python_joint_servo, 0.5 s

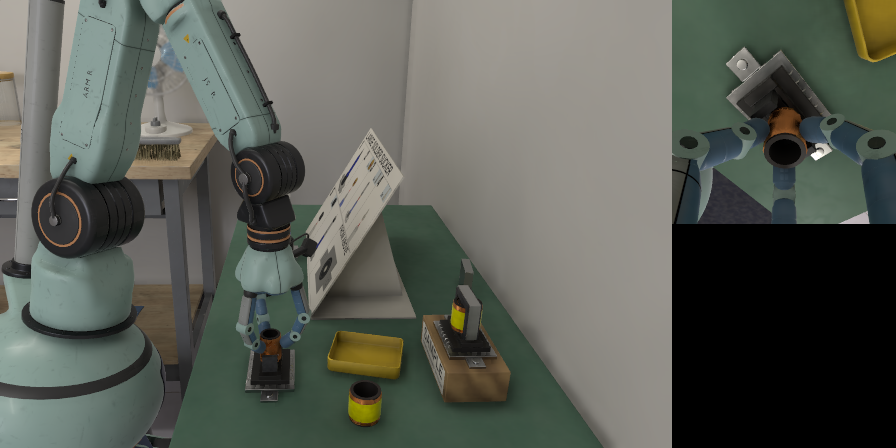R joints 54 -1 141 17 34 31, 148 -228 60, -1 1 -100, -15 -99 0, 27, tips 0 -21 146, 19 11 146, -18 11 146. Torso joints 149. Base. Camera -166 -859 501, 52 78 -35, 83 -55 3
arm.servo_j([0.950, -0.013, 2.468, 0.289, 0.597, 0.540])
arm.gripper.move(0.027)
arm.move_thumb(0.000, -0.021, 0.146)
arm.move_index(0.019, 0.011, 0.146)
arm.move_middle(-0.018, 0.011, 0.146)
torso.move(0.149)
base.move(0.000, 0.000, 0.000)

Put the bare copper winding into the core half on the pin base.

arm.servo_j([0.967, -0.064, 2.431, 0.258, 0.685, 0.562])
arm.gripper.move(0.062)
arm.move_thumb(0.000, -0.040, 0.146)
arm.move_index(0.035, 0.020, 0.146)
arm.move_middle(-0.034, 0.020, 0.146)
